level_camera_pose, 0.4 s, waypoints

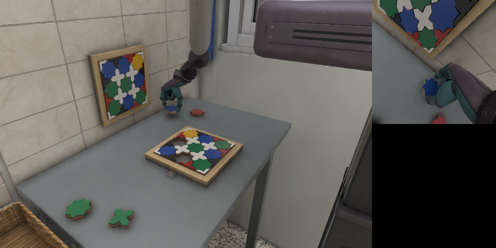R -60 399 906, 0 100 0, -86 0 51, 27, tips 15 16 125, 15 73 125, 7 43 70, -10 40 62, -21 39 56. Base. Camera 449, 0 47 89, 100 1 0
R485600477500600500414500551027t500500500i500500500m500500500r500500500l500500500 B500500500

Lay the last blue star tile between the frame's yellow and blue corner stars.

R489596450500600500408500538013t502515498i501485497m500500496r500500496l500501497
